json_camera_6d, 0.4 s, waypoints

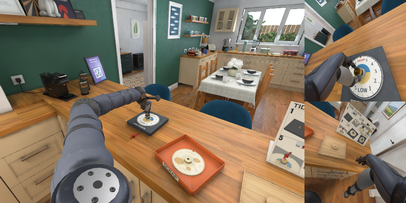R 302 264 155, 0 89 45, 87 -22 44, 96, tips 15 -12 123, 21 106 124, 4 106 125, -13 107 122, -28 104 102. L -31 87 909, -1 90 44, -26 43 -87, 10, tips 20 -29 124, 15 -63 126, 7 -45 63, -10 -42 56, -22 -41 51. Camera 549, 0 -89 -45
{"right": {"position": [0.302, 0.264, 0.155], "rotation": [-0.489, -0.390, 0.780, 0.872, -0.218, 0.438], "gripper": 0.096, "thumb": [0.015, -0.012, 0.123], "index": [0.021, 0.106, 0.124], "middle": [0.004, 0.106, 0.125], "ring": [-0.013, 0.107, 0.122], "little": [-0.028, 0.104, 0.102]}, "left": {"position": [-0.031, 0.087, 0.909], "rotation": [0.966, 0.120, -0.231, -0.260, 0.426, -0.866], "gripper": 0.010, "thumb": [0.020, -0.029, 0.124], "index": [0.015, -0.063, 0.126], "middle": [0.007, -0.045, 0.063], "ring": [-0.010, -0.042, 0.056], "little": [-0.022, -0.041, 0.051]}}

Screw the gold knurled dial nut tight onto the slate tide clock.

{"right": {"position": [0.302, 0.264, 0.154], "rotation": [-0.489, -0.390, 0.780, 0.872, -0.218, 0.438], "gripper": 0.096, "thumb": [0.015, -0.012, 0.123], "index": [0.021, 0.106, 0.124], "middle": [0.004, 0.106, 0.125], "ring": [-0.013, 0.107, 0.122], "little": [-0.028, 0.104, 0.102]}, "left": {"position": [-0.029, 0.087, 0.909], "rotation": [0.933, 0.161, -0.321, -0.360, 0.412, -0.837], "gripper": 0.000, "thumb": [0.015, -0.040, 0.121], "index": [0.018, -0.047, 0.121], "middle": [0.007, -0.045, 0.062], "ring": [-0.011, -0.042, 0.056], "little": [-0.021, -0.041, 0.051]}}
